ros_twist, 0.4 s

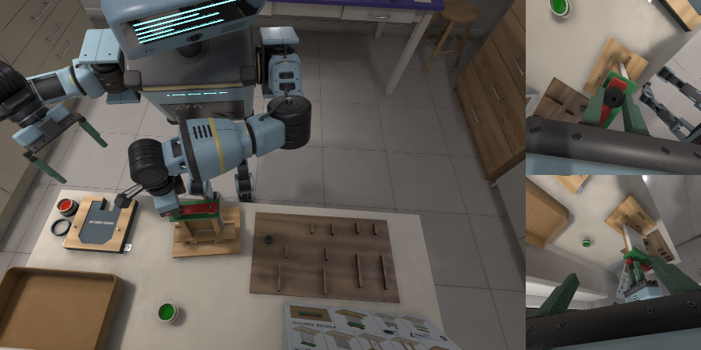R 397 -255 387, 34 44 -83, -80 60 -1, 110. L 482 -62 274, 1 1 -100, -96 -29 -1, 27. Base. Camera 814 127 973, -51 5 -86, 8 100 1

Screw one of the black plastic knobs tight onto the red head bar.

right_twist: {linear: {x: 0.000, y: 0.000, z: 0.000}, angular: {x: 0.00, y: 0.00, z: 0.00}}
right_gripper: {position: 0.110}
left_twist: {linear: {x: 0.000, y: 0.000, z: 0.000}, angular: {x: 0.02, y: 0.00, z: -0.41}}
left_gripper: {position: 0.012}
cmd_vel: {linear: {x: 0.000, y: 0.000}, angular: {z: 0.000}}
